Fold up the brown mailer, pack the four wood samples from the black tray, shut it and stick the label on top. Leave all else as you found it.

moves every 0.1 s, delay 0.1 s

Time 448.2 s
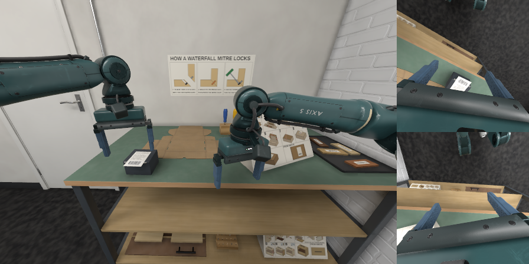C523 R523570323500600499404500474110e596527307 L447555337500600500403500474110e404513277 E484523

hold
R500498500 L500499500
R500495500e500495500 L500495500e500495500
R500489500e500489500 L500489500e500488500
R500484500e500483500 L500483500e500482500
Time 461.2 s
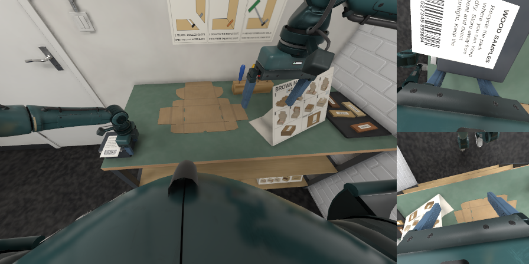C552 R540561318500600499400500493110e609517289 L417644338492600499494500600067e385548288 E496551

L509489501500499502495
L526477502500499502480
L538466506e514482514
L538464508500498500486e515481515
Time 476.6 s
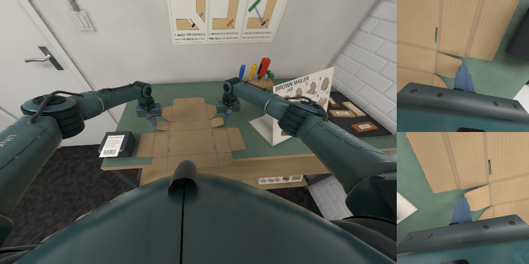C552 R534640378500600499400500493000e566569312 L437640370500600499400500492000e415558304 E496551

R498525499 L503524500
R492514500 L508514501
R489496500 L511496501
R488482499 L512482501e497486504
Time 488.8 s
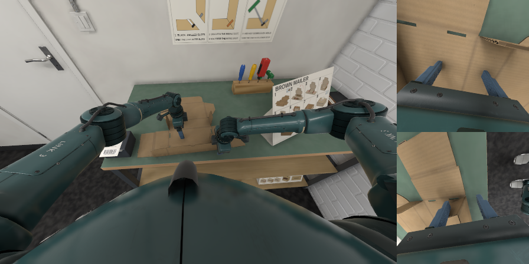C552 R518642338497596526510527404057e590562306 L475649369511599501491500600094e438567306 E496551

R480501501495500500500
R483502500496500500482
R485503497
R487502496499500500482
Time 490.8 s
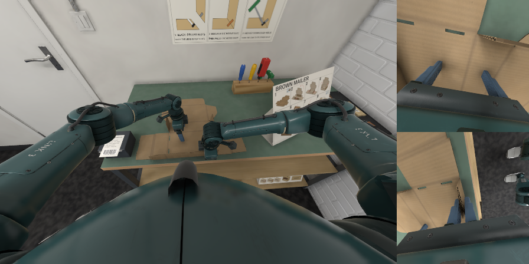C552 R507643329498598522505522403010e579565310 L476649364512599500497500600094e431566305 E496551

R500497500499500500511
R500490501
R500481500499500500511
R500467499
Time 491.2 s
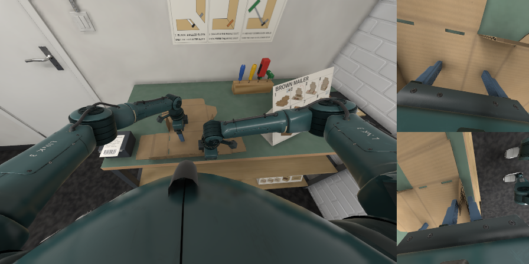C552 R507640328498598521505521402028e580565310 L476649364512599500497500600094e432567306 E496551

R499460501499500500513
R498471507497500501500
R497490515494499503518 L499507498
R496503521492499504500 L499491496500498499500
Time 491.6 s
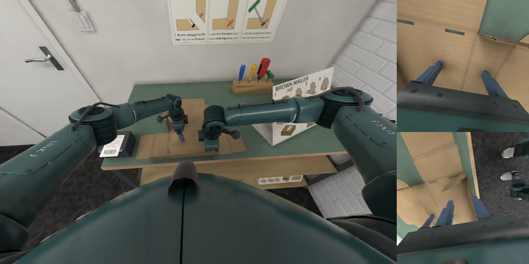C552 R506627330497598518505518402048e582558312 L476649364512599500497500600094e432567306 E496551

R495507523491500504518 L498473491500497499495
R495508522492500504500 L495459482502497500500e460470501
R496509522493499504515 L490459470503498502493e454465497
R496515520493499503500 L486464461503499503500
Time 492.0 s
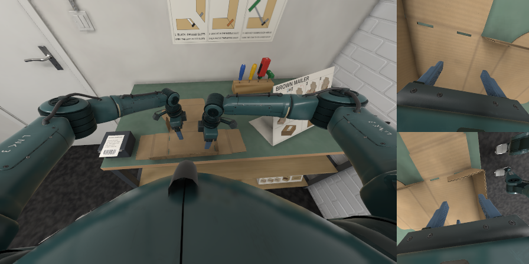C552 R504629339491599506505506400075e580559311 L475637358511599502493498600084e422560306 E496551

R497523518494500502505 L485468457503499503496
R497536512e486516499 L484476455504499503500
R499544506500500501500e488518497 L482484452505500504496
R500538502 L481494450506500504500
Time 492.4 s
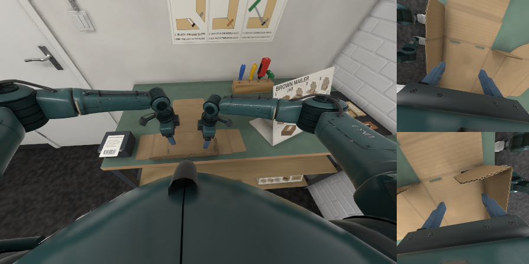C552 R503641345488599498506499400084e574564312 L468625340507599509492491599075e403548301 E496551

R501525501 L480500449506500503496
R500516501 L479504449506500503500
R500513500500500500500 L479505449506500503496
R500513499 L479507451506499503500
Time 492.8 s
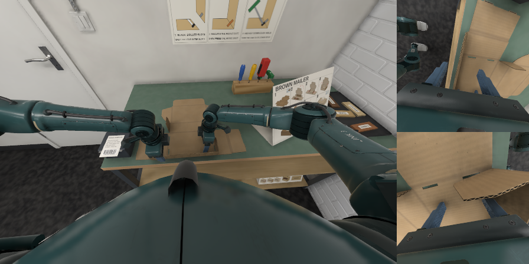C552 R503650346488599499506500400084e572570311 L459625319502598519493481598067e390546293 E496551

L480511455506499503500e481508482
L485526472505500502500e493514490
L491538491e500520496
L496530501500500501500e503518499
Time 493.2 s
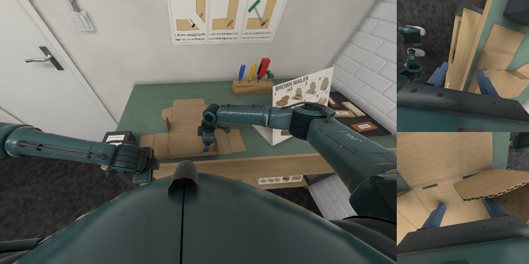C552 R503649346488599499506499400084e571570312 L452633303499596527493473596066e383550286 E496551

Le502508500
hold
hold
hold
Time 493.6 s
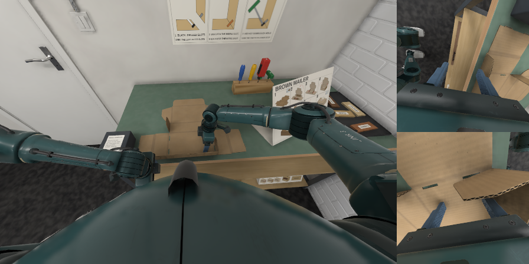C552 R503650346488599499506499400084e571570311 L452638303498596527493473596066e384555286 E496551

hold
L500501502
L499501503
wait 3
L498518507
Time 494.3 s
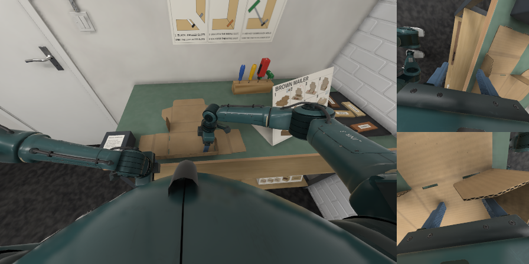C552 R503650346488599499506499400084e571570311 L451638304498596527493473596066e384554286 E496551

L496533514
L493524521
L492504527
L495493531
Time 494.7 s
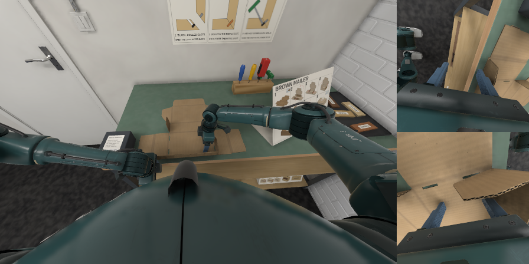C552 R503649346488599499506499400084e571570311 L450647309498596527493473596066e385558286 E496551

L502492531e508488511
L512492530
L519493527
L525495520
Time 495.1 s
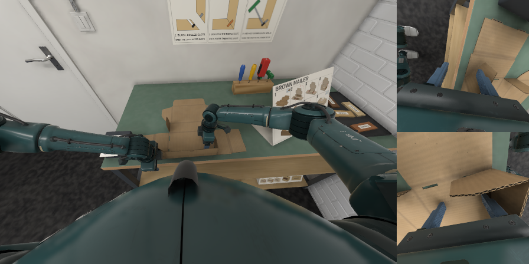C552 R503649346488599499506499400084e571570311 L451643321498596527493473596066e388554290 E496551

L528497514500500500488
L527499509497500500500
L523501506495500500478
L520502504495500499500
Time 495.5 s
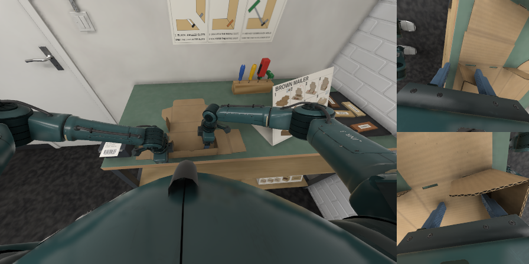C552 R503649346488599499506499400084e571570311 L461642327498597526493474596054e397555297 E496551

L517502502497500499482
L514501501498500500500
L512502499499500500482
L509502498
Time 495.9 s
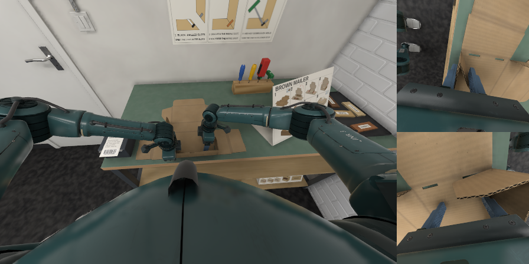C552 R503649346488599499506499400084e571570311 L469642327499598521492479598027e403556300 E496551

L505501498500501500491
L502501498500500500486
L501501498
hold
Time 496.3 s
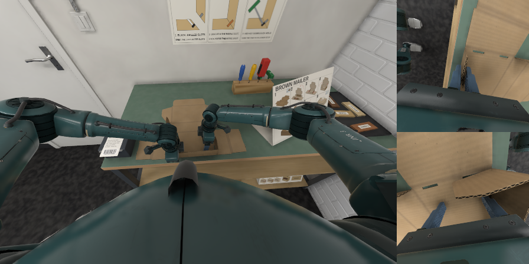C552 R503649346488599499506499400084e571570311 L471642326498598521492479598010e405557301 E496551

hold
hold
L501501499499501500510
L501500500499501500504
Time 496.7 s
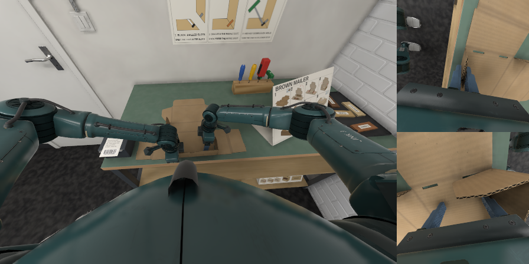C552 R503649346488599499506499400084e571570311 L471642326498598522492478597009e405557301 E496551

L501497502499501500513
L499490503
L499481502499500500509e498485502
L499468500
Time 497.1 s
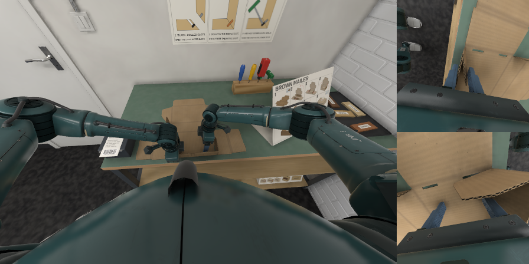C552 R503649346488599499506499400084e571570311 L471640326499598521492479597024e404556301 E496551

L499459501499500500513
L495468512498500500500
L491485525496500500518
L489497535495500500500
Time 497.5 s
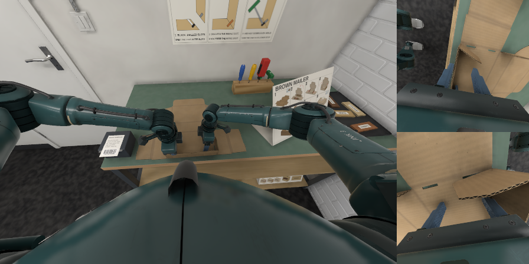C552 R503649346488599499506499400084e571570312 L470626327499598520493480598043e402547301 E496551

L488500538495500499518
L487502538495500499500
L487502539495500500518
L488502539495500500500e514501507
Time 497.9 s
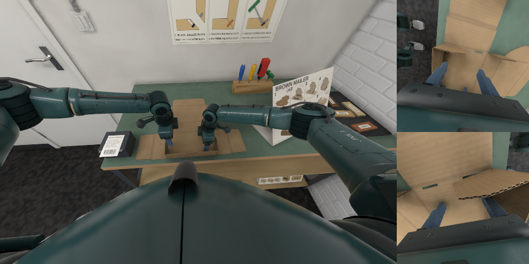C552 R503649346488599499506499400084e571570311 L465625342500599513492487599069e403547301 E496551

L487502538495500500518
L487501539496500500500
L488502539496500500518
L488502539495500500500
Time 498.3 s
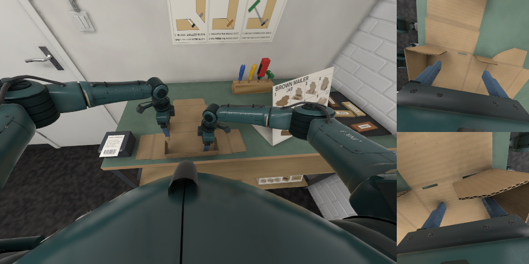C552 R503649346488599499506499400084e571570311 L460625358500600506493494600096e409548304 E496551

L488502536495500500500
L492501523
hold
hold
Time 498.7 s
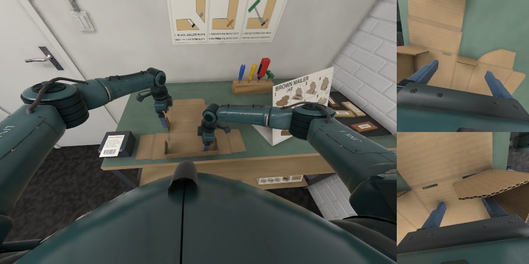C552 R503649346488599499506499400084e571569311 L456625371500600499493501600110e421552308 E496551

hold
hold
hold
L500502502
L500503502
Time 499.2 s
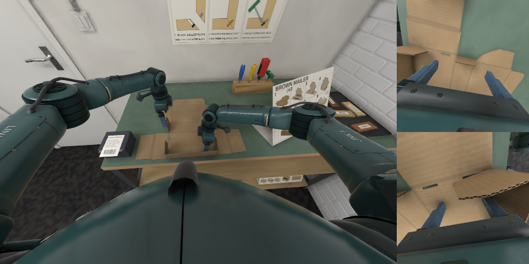C552 R503649346488599499506499400084e571570311 L456625371500600500493500600110e421552308 E496551

L500503501
hold
hold
hold
L499519502
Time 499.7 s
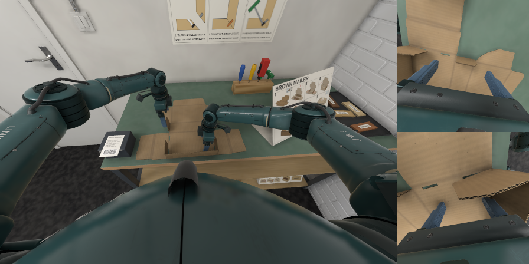C552 R503649346488599499506499400084e571570311 L456626371500600500493500600110e421552308 E496551

L499536502500499500500
L499546501
L499540501500499500500e516520498
L499523495e502508499
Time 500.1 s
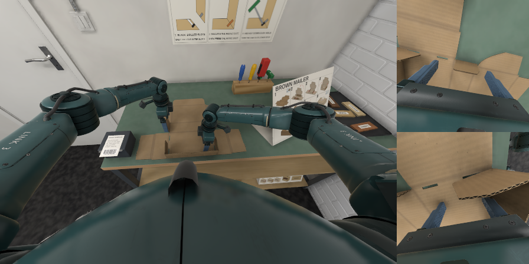C552 R503649346488599499506499400084e571569311 L456637371500600500492500600110e425559307 E496551

L500502491499500500500
L500484487495500499500
L501477484491500499500
L503476479488500499500
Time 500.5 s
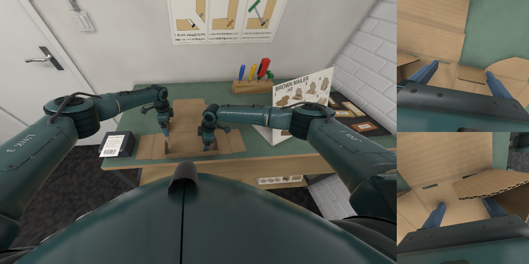C552 R503649346488599499506499400084e571570311 L456640368500600498491502600110e423559307 E496551

L503478474487500499500
L503484470488500499500
L503490467491500499500
L503498465e477493494
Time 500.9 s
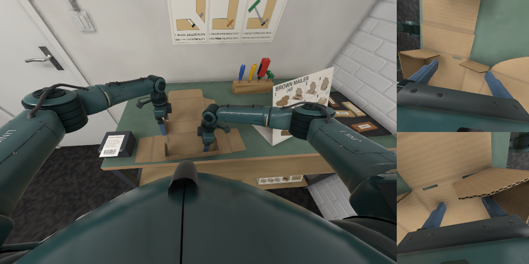C552 R503649346488599499507499400084e571570311 L456629359501599484491516598110e418554306 E496551

L502505465
L502510469
L501513474497500500500
L500518483502500501500
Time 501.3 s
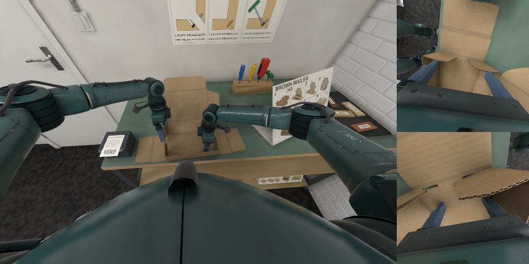C552 R503649346488599499507499400084e571570312 L457627347502599484491516598110e408551304 E496551

L499521491507500501486
L499522497506500500500
L499520500502500500479
L499519503501500500500
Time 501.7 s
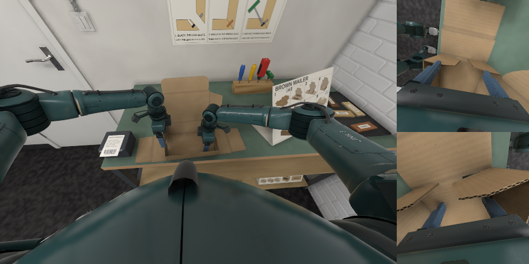C552 R503649346488599499507499400084e571570312 L458630343501600496491504600095e402551301 E496551

L500518505501500500490
L501521504500500500500
L501521504500500500500
L500521503
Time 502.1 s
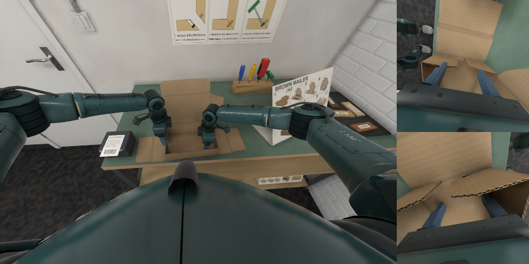C551 R503649347488599499507500400084e571570312 L458631345500600502491498600072e402552302 E496551

L498521502497501499500
hold
L497521501
R501509500500502500495
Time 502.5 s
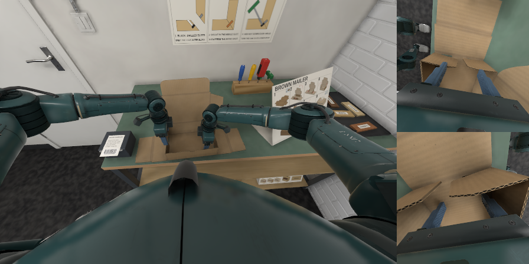C551 R502649347487599499507500400084e571570312 L459631345500600505491495599072e402552302 E496551

R498491500
R495471500500501500482
R491454503e506475507
R492452501500501500481
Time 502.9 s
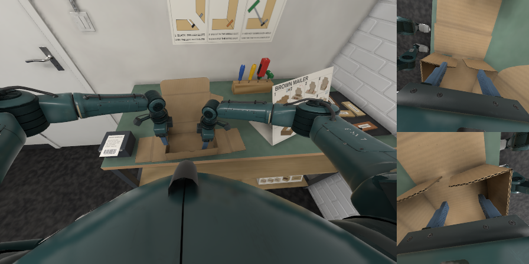C552 R501641346487599499506500400066e572567313 L459631345500600505491495599072e402551301 E496551

R498459501499504499500
R509468502499507498481
R528482503499515496500
R544494504498523495483
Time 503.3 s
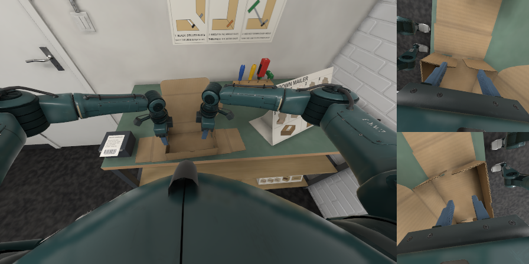C551 R503624345489599500499500400038e575558314 L459631345500600505491495599072e402552301 E496551

R552503505498527494500e533492488
R553506505498527494489
R548508506498528495500
R543511506498529497495
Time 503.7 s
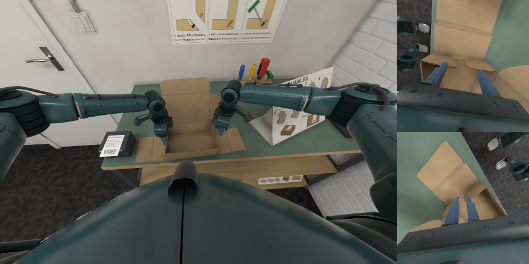C552 R525624346498600501461500408017e588555310 L459631345500600505491495599072e402551301 E496551

R538513507498530498500
R535515508499530499497
R532516508500530500500
R531516508500531500500
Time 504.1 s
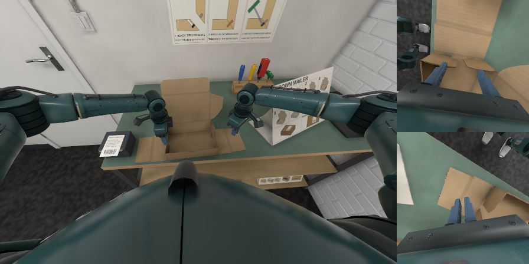C552 R541629348500600500425500433009e597557304 L459631345500600505491495599072e402551301 E496551

R531516508499531500500e512502490
R532516509499530500491e511501490
R532516509500530500500e510501491
R530515508500529500500e509503491
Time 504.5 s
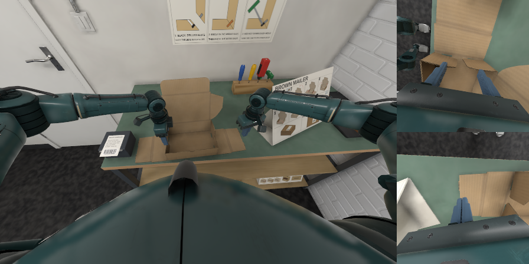C552 R554635351499600500404499473000e603558299 L459631345500600505491495599072e402552301 E496551

R518511505500518500500
hold
hold
R499502503499500499500
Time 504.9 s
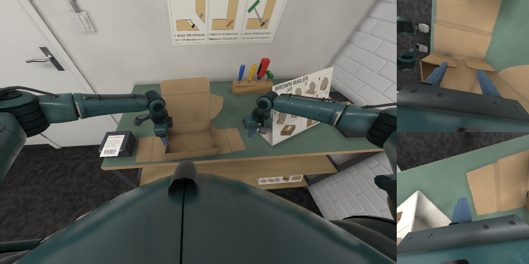C552 R561638352499600501400499494000e605559296 L459631345500600505491495599072e402552301 E496551

hold
hold
R499502502
hold
R498509507500498500500 L496522500
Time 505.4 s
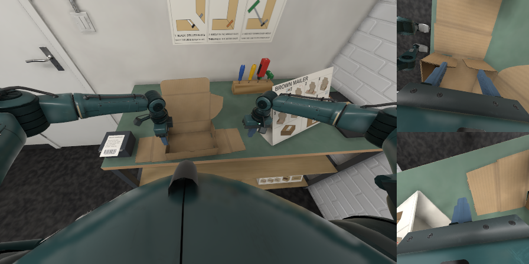C552 R561638352500600500400500495000e605559297 L459631345500600505491495599072e402552301 E496551

R496522515499497500500 L496523499
R494530519499496500500 L496524498
R494529517500496500500 L496525497495500500500
R494523512 L496525496
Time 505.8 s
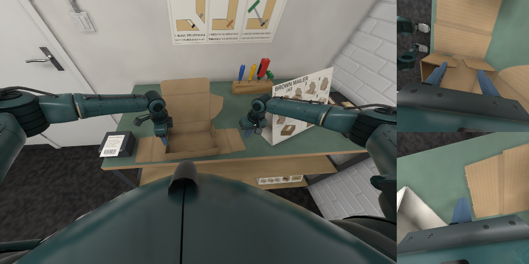C552 R559646357500600500400500490000e600563300 L459631345500600505491495599071e402552301 E496551

R493515506500499500500
R490508502
R486505501
R484505500
